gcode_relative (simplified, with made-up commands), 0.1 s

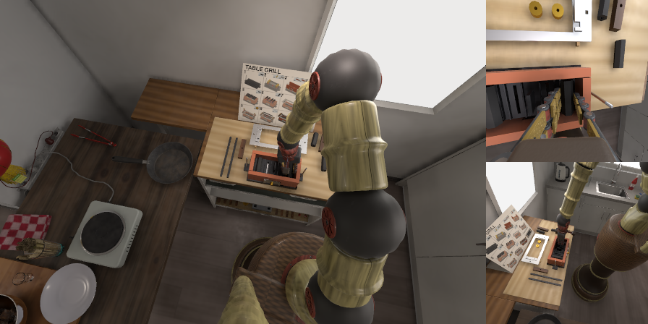R 477 150 86, 4 -20 -98, 17 -96 21, 29. Base. Camera 35 216 1045, 38 15 -91, 36 -93 0

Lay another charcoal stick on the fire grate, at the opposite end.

G91 G1 X0.0 Y0.1 Z0.5 A0.0 B0.0 C0.0 S41.3
